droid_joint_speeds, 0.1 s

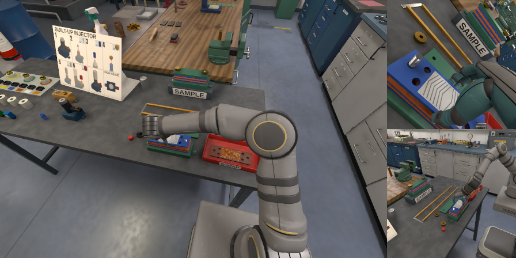R joints -12 43 61 99 -79 68 102, 376 367 75, -5 -2 -100, 100 0 -5, 51, tips 12 7 105, 18 71 106, 3 71 105. Torso joints 532. Base. Head 13 52. Camera 13 177 647, 60 14 -79, 23 -97 0

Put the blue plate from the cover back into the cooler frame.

[0.01, -0.01, -0.02, 0.05, -0.05, -0.07, 0.08, 0.55, 0.000, 0.000, 0.000, 0.000, 0.000, 0.000, 0.000, 0.000, 0.000, 0.000, 0.000, 0.000, 0.00, 0.00, 0.00]
